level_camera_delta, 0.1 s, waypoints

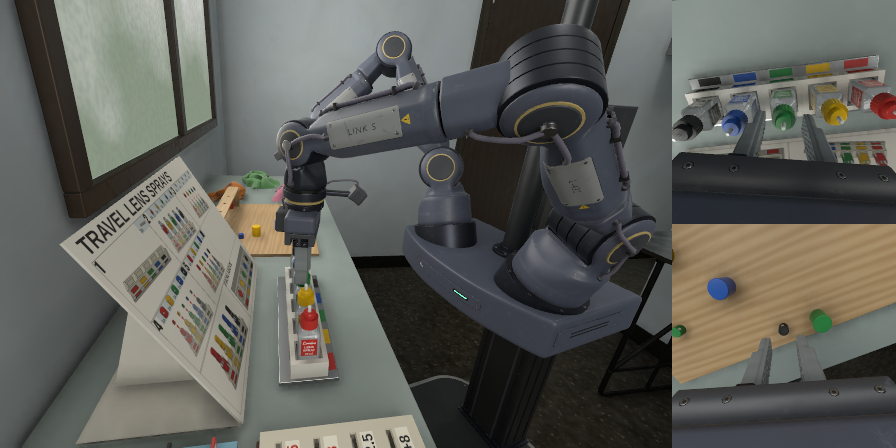R -77 336 994, 0 100 1, 18 -1 98, 27. L -41 300 523, 0 100 0, -4 0 -100, 40. Base. Camera 410, 2 37 93, 100 -6 0

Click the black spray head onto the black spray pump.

R501540499500500500500 L537442470501465491540 B500500500
